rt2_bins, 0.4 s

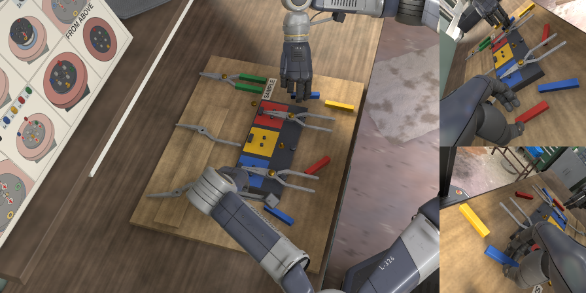R 455 -223 33, 0 0 -100, -30 95 0, 9, tips 15 34 124, 24 58 125, 6 58 125, -10 40 62, -21 40 56. L 503 160 54, 0 0 -100, -9 100 0, 23, tips 15 -28 124, 24 -66 125, 6 -66 125, -10 -40 66, -21 -39 59. Base. Camera 267 815 1094, 24 -59 -77, -95 -32 -5

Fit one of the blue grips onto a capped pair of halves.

0 120 145 157 128 128 123 255 128 128 128 128 128 128 128 128 128 128 128 125 128 128 126 128 128 128 128 128 128 195 128 128 128 128 128 128 128 128 128 128 128 128 128 128 128 128 128 128
